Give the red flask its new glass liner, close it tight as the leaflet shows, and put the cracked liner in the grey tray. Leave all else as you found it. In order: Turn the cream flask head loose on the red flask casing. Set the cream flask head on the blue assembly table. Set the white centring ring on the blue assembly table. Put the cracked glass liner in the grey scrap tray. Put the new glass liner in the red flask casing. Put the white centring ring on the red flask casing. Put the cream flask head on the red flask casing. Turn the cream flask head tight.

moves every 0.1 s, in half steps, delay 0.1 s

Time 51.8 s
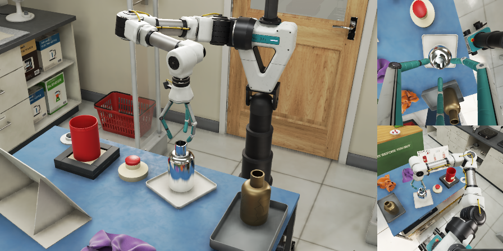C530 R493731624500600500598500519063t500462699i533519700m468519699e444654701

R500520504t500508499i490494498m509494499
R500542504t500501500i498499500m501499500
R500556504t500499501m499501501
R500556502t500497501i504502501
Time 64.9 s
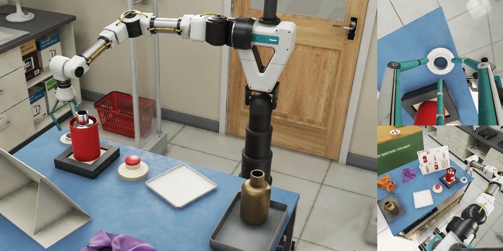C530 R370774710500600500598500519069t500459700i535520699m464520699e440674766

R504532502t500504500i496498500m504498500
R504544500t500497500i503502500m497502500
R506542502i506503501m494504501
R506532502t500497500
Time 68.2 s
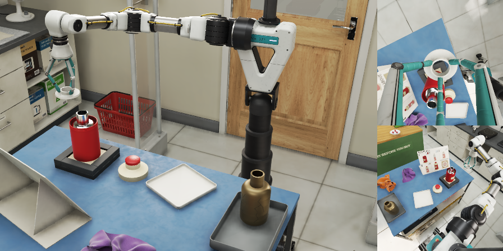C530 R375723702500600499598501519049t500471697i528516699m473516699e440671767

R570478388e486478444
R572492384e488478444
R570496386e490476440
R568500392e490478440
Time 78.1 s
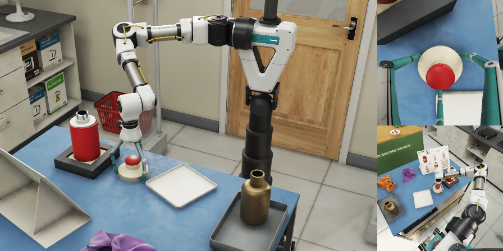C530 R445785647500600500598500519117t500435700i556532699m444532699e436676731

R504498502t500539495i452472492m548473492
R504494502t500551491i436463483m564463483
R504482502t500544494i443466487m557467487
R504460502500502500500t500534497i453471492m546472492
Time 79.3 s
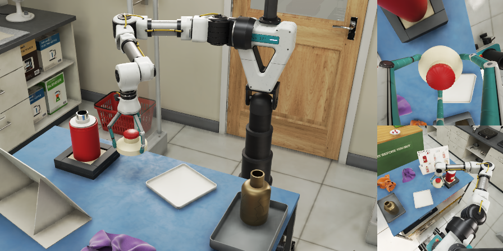C530 R445752646500600499598500519112t500439699i554532699m445532700e435668738

R482366510t500522499i469482497m531483497
R460376518
R432400530
R406428540i470483498m529483498
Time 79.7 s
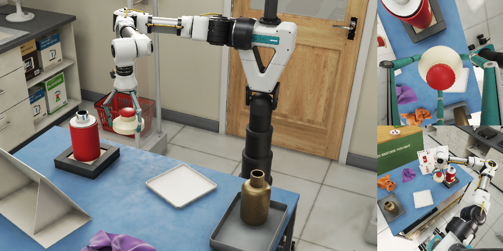C530 R442729648500600499598500519112t500439699i554532699m445532700e436663740

R388460548t500520500i471483498m529484498
R378480552e502506532
R376492552e502504526
R378496552e502504522
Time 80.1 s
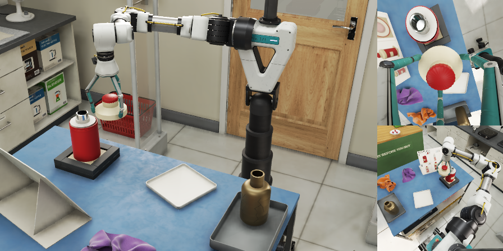C530 R423720655501600500598499519112t500439699i554532699m445532700e436663745

R382500550t500522499i469482497m531483497e502508516
R390508548e500508506
R420534536e500508504
R450560522
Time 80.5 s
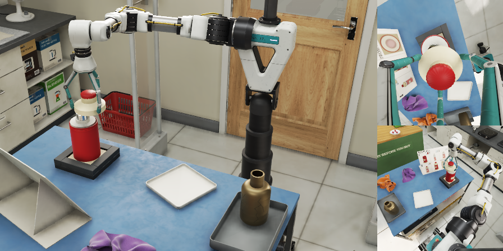C530 R402721663501600500598499519112t500439699i554532699m446532700e436664748

R480566512t500521500i470484498m529484498
R494556506
R502534502t500520500i472484498m528484498
Rt500521499i470483497m529483497
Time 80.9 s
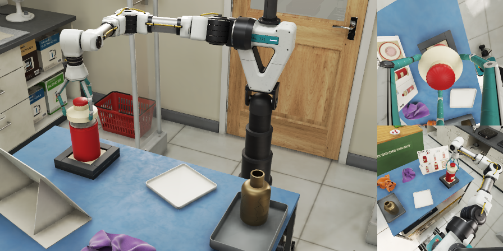C530 R395731666501600500598499519112t500439699i554532699m445532700e436666749

Rt500522499i468482497m531482497
hold
Ri469483497m530483497
hold
Rt500521500i471483498m529484498
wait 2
R504498502t500522499i468482497m532483497
R504500500500498502500t500524499i466481497m534481497
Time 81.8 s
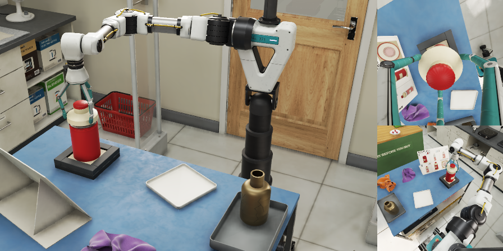C530 R395733666500600500598500519112t500439699i554532699m445532700e436667749

R504504500500482502500i465481496
R504506500500466500500i466481497
R504506502500452500500i467482497m533482497
R504504502500448500500
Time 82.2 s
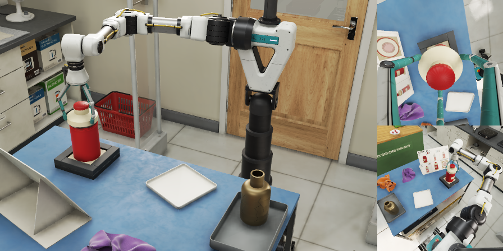C530 R395735666500600500595500531112t500439699i554532699m446532700e436667749

R506504502500446500500
R506504502500446500500t500523499i468482497m532483497
R506504502500446500500
R506504502500446500500
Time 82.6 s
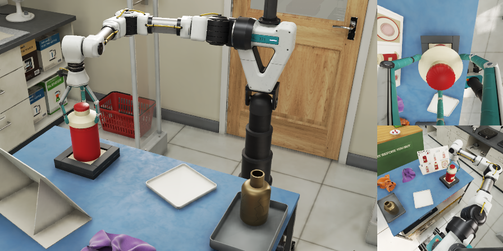C530 R396736666500600500580500559112t500439699i554532699m446532700e436667749

R506504502500446500500
R504504502500446500500t500522499i469483497m531483497
R504504502500446500500
R504504502500448500500
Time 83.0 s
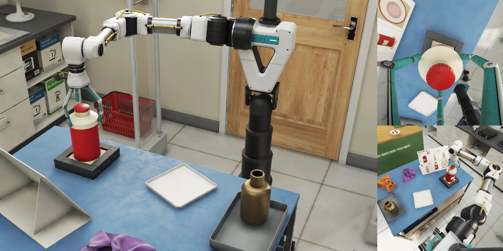C530 R396737666500600500557500582112t500439699i554532699m446532700e436668749

R504502502500464500500
hold
R506498502500492500500i473480498m533488498
Rt500520499i477480498m533491498
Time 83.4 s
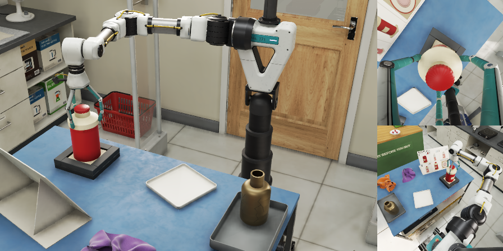C530 R396738666500600500541500591112t500439699i551534699m442529699e436668749

Rt500519500i479480499m532493499
Ri480480499
R506498502500510500500t500518500i481480499m531494499
R506498502500536500500t500520500i479479499m534493498
R506498502500570500500t500521500i476478498m535491498e502496498
R504498504500606500500t500523499i468481497m533485497
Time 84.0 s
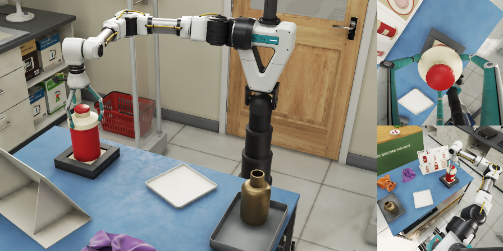C530 R396738665500600500549500587112t500439699i555531699m446533700e436668749

R502500504500632500500t500526499i461482496m531481497
R502500504500644500500t500528498i458482495m532480496
R502500504500648500500t500527498i460482495m532480496
R504498504500648500500i463483496m533481496e502496496
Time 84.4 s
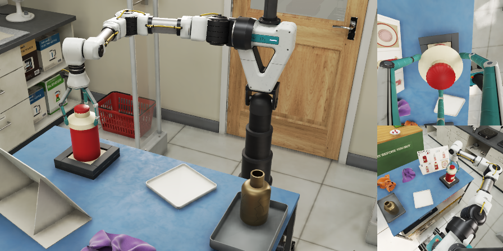C530 R396738665500600500593500537112t500438699i556530699m448533700e436668749

R504498502500650500500t500525499i465483497m531482497
R506498502500650500500t500523499i468484497m530484497
R506498500500650500500t500521500i470485498m528485498
R506498500500648500500t500520500i471486498m527485498
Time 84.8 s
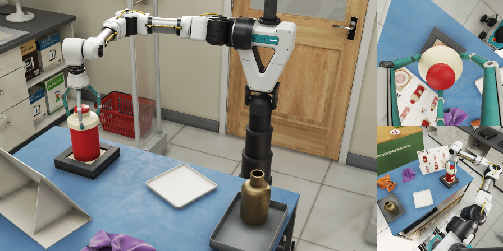C530 R396738666500600500588500452112t500439699i555531699m447532699e436668750

R506498500500648500500i472487498m526486498
R506498500498648500500t500521500i469485498m527485498e502496498
R504498500498648500500t500523499i467484497m530484497
R504498500498648500500m530483497
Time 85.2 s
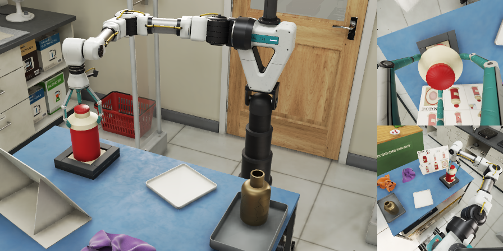C530 R396738666500600500519500402112t500438699i555531699m446532699e436668749

R504498500500650500500
R504498498500650500500i468485497
R504498498500650500500i469485498m529484498
R504498500498648500500t500522500i470486498m528485498
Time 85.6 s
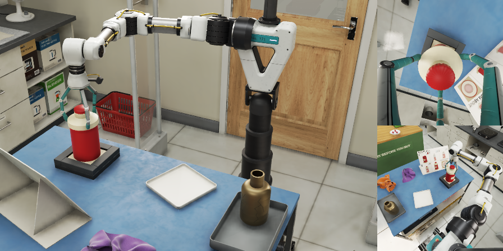C530 R396738666500600500437500423112t500438699i554531699m446532699e436668749

R502498500498648500500e502496498
R502498500500648500500t500520500i471485498m528485498
R502496500500650500500
R502498500500650500500t500522499i469484497m530484497
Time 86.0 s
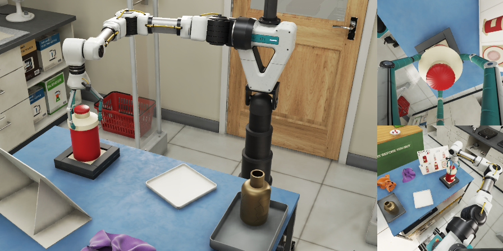C530 R396739666500600500400500499112t500439700i554532699m446532699e436667749

R502498502500650500500
R502496502500648500500
R502496502500636500500i470485498m529484498
R502496502500616502500t500520500i471485498m528485498e502496498
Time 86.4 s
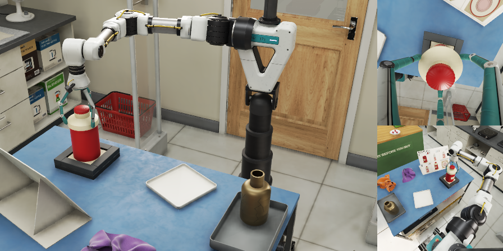C530 R396739666500600500435500576112t500439699i554532699m446532699e436668749

R504496502500584502500i472486498m527485498
R504496502500548500500
Ri470485498m528484498
Rt500521500m529484498
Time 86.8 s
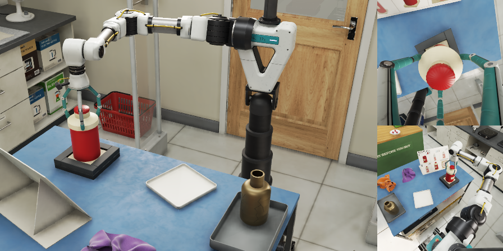C530 R396739665500600500485500599112t500439700i554532699m446532699e436667749

hold
Rt500522499i469484497
Rt500517500i476488499m523487499
Rt500506500i492496500m508496500
R504496504500498500500t500499500i501500500m499500500
Rt500499500i501501500m499501500
R504496502500492500500t500498500i501501500m499501500
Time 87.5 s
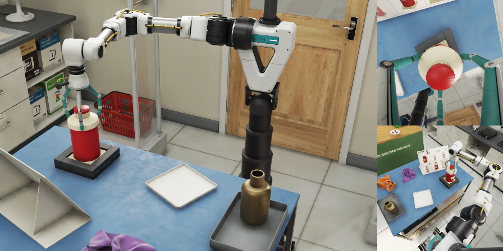C530 R396739666500600500487500599116t500437699i556533699m444532699e436667749

R504496502500474500500t500498500i502501500m499501500
R504498502500450500500t500495500i504502500m496503500
R504498502500416502500t500495500m496502500
R502496500500388502500
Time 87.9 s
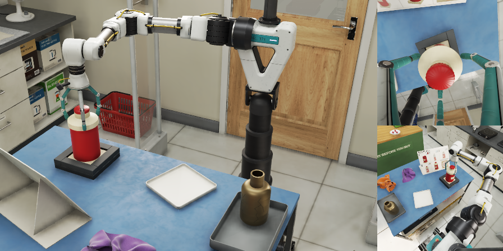C530 R396739666500600500469500595123t500432700i559535699m441535699e436668750

R504496500500368500500t500499500
R504496502500362500500
R504498502500358500500e500498494
R504496502500358500500
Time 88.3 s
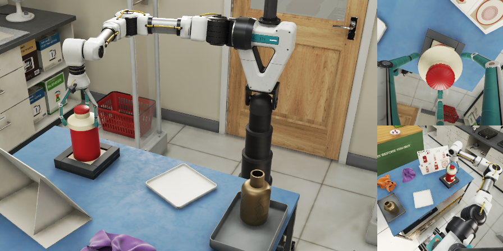C530 R396739666500600500412500548126t500431700i560535699m440535699e436668749

R504496500500358500500
R504496500500358500500
R502498502500358500500
R502498502500358500500e500498496
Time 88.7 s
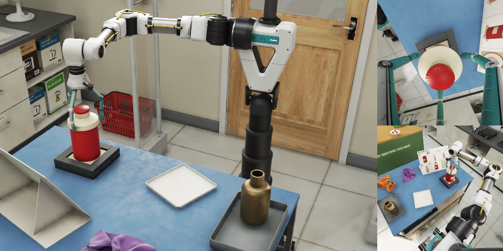C530 R396739666500600500406500466126t500431700i560535699m440535699e436668749

R504498502500360500500
R504496500500360500500
R504496500500358500500
R502496502500358502500
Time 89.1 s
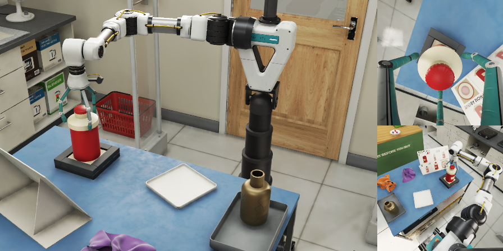C530 R396739666500600500462500408126t500431700i560535699m440535699e436668749

R504496502500358502500
R504498502500362500500
R504496502500380500500
R502498500500404500500
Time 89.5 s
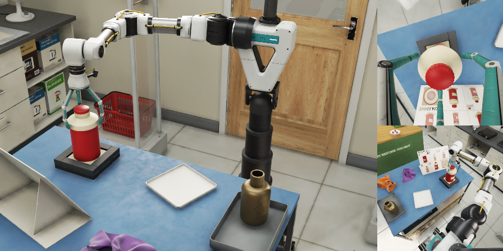C530 R396739666500600500542500409126t500431700i560535699m440535699e436668750

R502496502500440500500
R504496502
hold
hold
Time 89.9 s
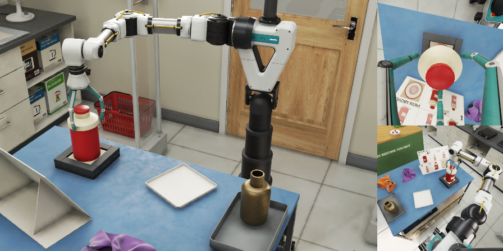C530 R396739666500600500570500429126t500431700i560535699m440535699e436669749

hold
Rt500503500i497498500m503498500
R502498502500502502500t500505500i495497500m505497500
R502498502500504502500t500505500i495497500
R504498502500508500500t500505500i495497500m505497500
R504496500500526500500t500508500i489494500m510494500
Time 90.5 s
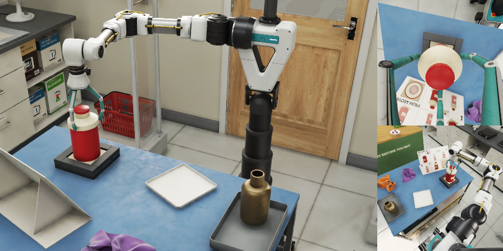C530 R396739666500600500570500428117t500435699i556533699m444533699e436669750

R504496500500550500500t500527498i465480497m534480497
R504496500500584500500t500545494i444468488m555467488
R504496502500614500500i444469488m555467488
R504496500500632500500t500535497i453474493m545472493
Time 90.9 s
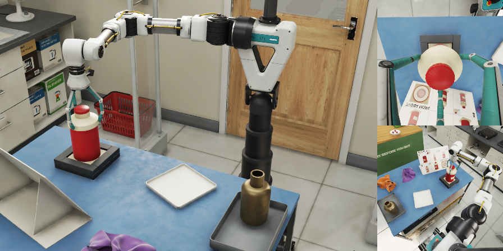C530 R396739666500600500549500413111t500438699i554531699m447532699e436669749

R504496500500640500500t500526499i464480497m534478497
R504496500500640500500t500518500i474485499m525483499
R504498500500642500500t500514501i479488500m520486500
R504498502500642500500t500513501i480489500m518487500
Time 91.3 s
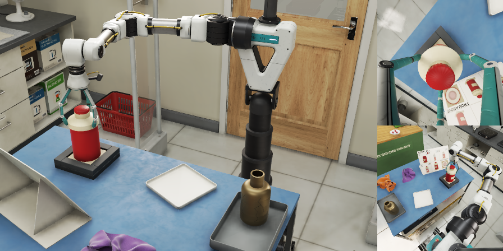C530 R396739666500600500473500404112t500438699i554531699m446532699e436669749

R502498502500642500500t500518500i476488499m522486499
R502498502500642500500t500527499i467483497m533481497
R504498502500642500500t500533497i459478494m541476494
R504498502500642500500
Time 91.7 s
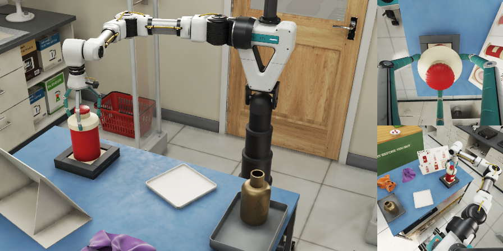C530 R396739666500600500410500456112t500437699i554531699m446531699e436670749

R502498502500642500500t500530498i462479495m538477495
R502498502500642500500t500525499i466481497m533479497
R502498502500642500500t500522500i471483498m529482498
R502498502500642500500t500520499i473485498m526484498
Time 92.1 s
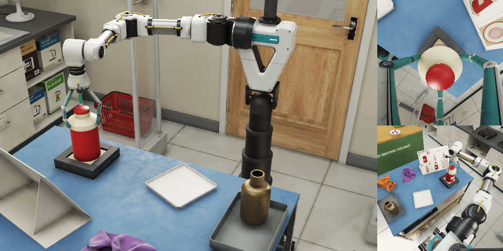C530 R396739666500600500407500537112t500438699i554532699m446532699e436671749

R502498502500638500500t500519500i474486499
R502498502500620500500t500520499i473485498m527483498
R504498502500596500500m527484498
R504496502500560500500t500521500i472485498m528483498
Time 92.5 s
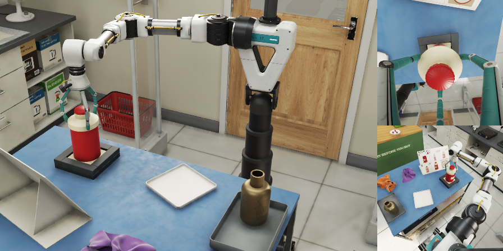C530 R396739666500600500462500592112t500438699i554531699m446531699e436671749

R504496502498530500500
Rt500520500i474486498m526484498e502482498
Re498482498
Rt500521500i473485498m528484498e498482496
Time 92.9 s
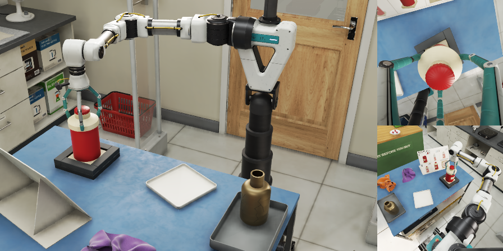C530 R396739666500600500487500599112t500437699i554531699m446531699e436671750

hold
R502496502500500500500t500511500i486492500m514492500
Rt500499500i500500501m500499500
R502496502500498500500i501501500m499500500
Rt500499500i501501500m499501500
R504498500500484500500t500499500i501501500m499501500
R504498500500464500500t500498500i502501500m498502500
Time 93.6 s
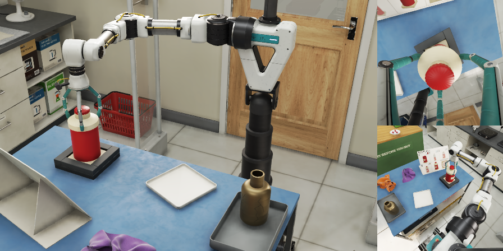C530 R396739666500600500486500599117t500435699i555533700m443532699e436671749

R504498500500432500500t500494500i505502500m496503500
R504496502500400500500t500496500
R504496502500378500500m499501500
R504496502500366500500
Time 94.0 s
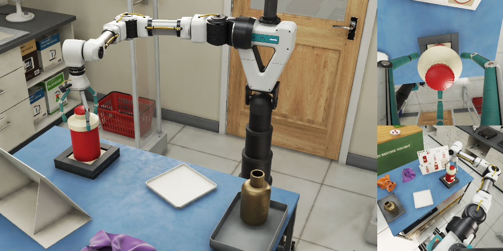C530 R396739666500600500446500584127t500430699i560534700m440535699e436671749

R504496502498360500500
R504496502500358500500
R504496502500358500500
R502496500500360500500e498496498
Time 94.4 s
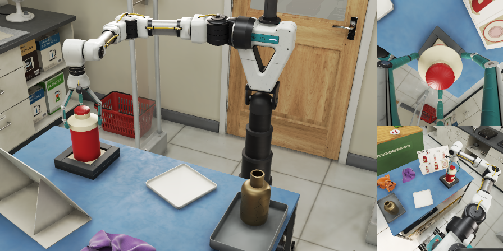C530 R396739666500600500402500518126t500430699i560535700m440535699e436672749

R502498500500360500500
R502498500500360500500
R504498502500358500500
R504498502500358500500
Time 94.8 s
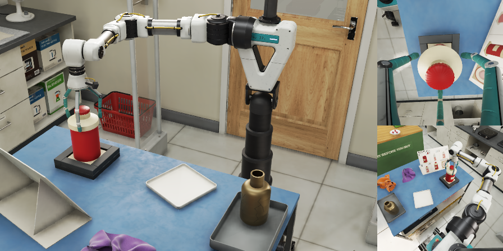C530 R396739666500600500420500440126t500430699i560535700m440535699e436671749

R504496502500358500500
R504496502500360500500
R504496502500360500500
R504496500500360500500
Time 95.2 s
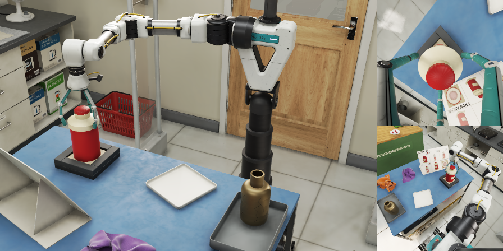C530 R396739666500600500491500400126t500430699i560535700m440535699e436672749

R504496500500358502500
R504496500500358502500
R504498502500370500500
R504496502500392500500
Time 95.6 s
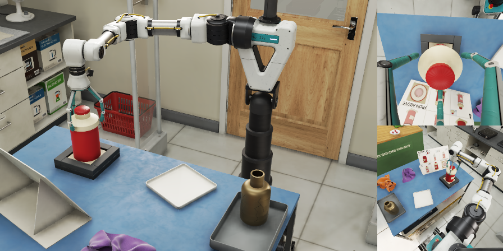C530 R396739666500600500568500426126t500430699i560535700m440535699e436672749

R504498502500424500500
R502496502500458500500
R502496502500482500500
hold
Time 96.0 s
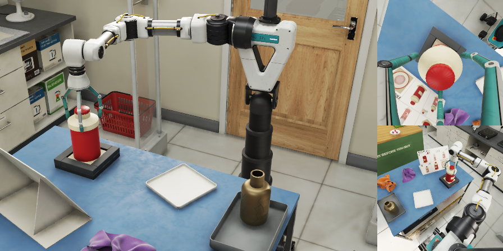C530 R396739666500600500592500461126t500430699i560535700m440535699e436672749

hold
hold
Rt500504500i498499500m503498500
R504498500500502500500t500506500i493496500m505497500
R504498500500504500500t500506500i492495500
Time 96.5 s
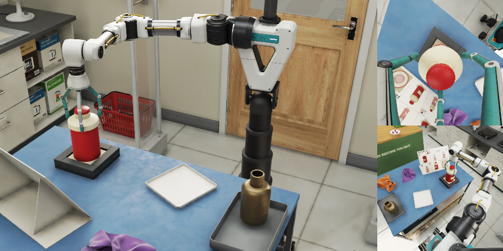C530 R396739666500600500593500462123t500433699i559534700m442534699e436672749

R504498500500508500500t500506500i496498500m505497500
R504496502500526502500t500502500i499500500m501499500
R504496502500550502500t500519500i476487499m523486499
R504496502500584500500t500538496i452473492m546472493
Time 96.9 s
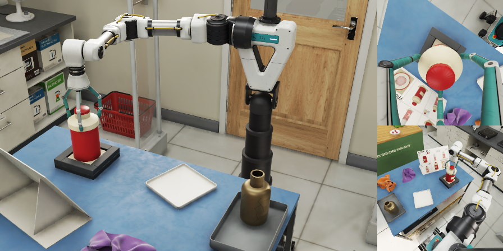C530 R396739666500600500589500454115t500437699i556532699m445533699e436673749

R504498502500614500500t500552491i435464483m563463484
R504498500500632500500t500546493i441467486m557466487
R504496500500638500500t500538496i450472491m549470491
R504496498500640500500t500530498i459477495m540475495
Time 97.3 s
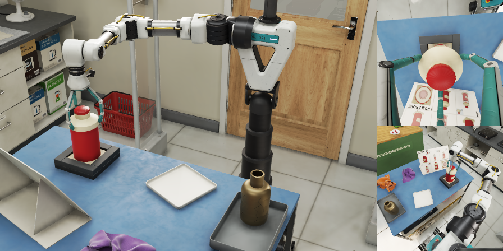C530 R396740666500600500542500409111t500440699i555531699m447533699e436673749

R504498498500642500500t500525499i465480497m534478497
R504498500500642500500t500522500i469483498m530480498
R504498500500642500500t500521499i470484498m528482498e498496498
R502498500500642500500t500524499i467483498m530482498
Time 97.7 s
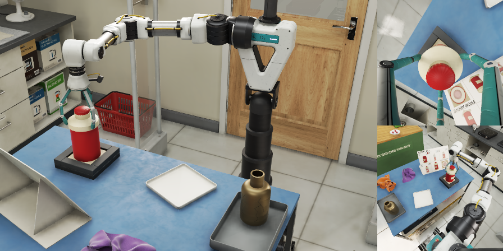C530 R396740666500600500461500408112t500439699i555531699m446532699e436673749

R502498500500642500500t500529498i462480496m536479496
R502498500500642502500t500530498i461480496m537478496
R502498502500642502500
R502498502500642500500t500529498
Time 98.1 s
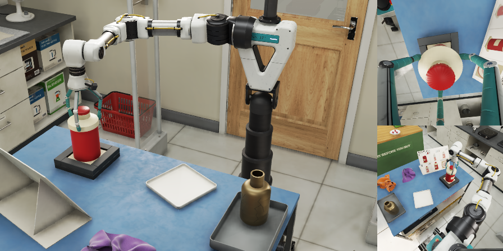C530 R396740666500600500406500467112t500439699i555531699m446532699e436673749

R502498502498640500500
R500498502500622500500t500528498i463480496m536479496
R502498502500600500500
R502498502500582500500
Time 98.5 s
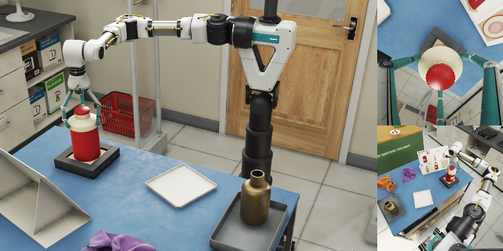C530 R396740666500600500409500542112t500439699i554531699m446532699e436673749

R502498502500572500500
R502496502500562500500i464481496m535480496
R502496502500554500500
R502496502500544500500t500527499i464483497m533479497
